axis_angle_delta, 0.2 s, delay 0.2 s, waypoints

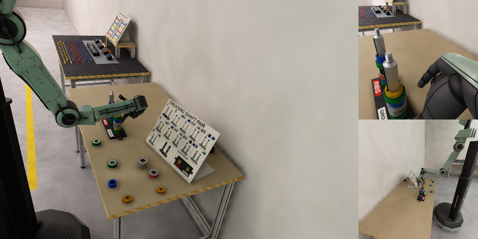R 375 440 145, -51 9 -85, 18 98 0, 48, tips 20 10 148, 20 102 150, 8 53 90, -14 49 80. Base. Camera 743 -841 947, -4 86 -51, 98 12 13

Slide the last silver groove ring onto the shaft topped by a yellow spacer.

position: 1.8 -3.3 -0.6; rotation: -0.02 -0.01 -1.00 28.3; gripper: 4.6; thumb: 0.0 0.2 0.0; index: 0.0 -0.2 0.0; middle: 0.0 0.0 0.0; ring: 0.0 0.0 0.0
base: 0.1 0.0 0.0
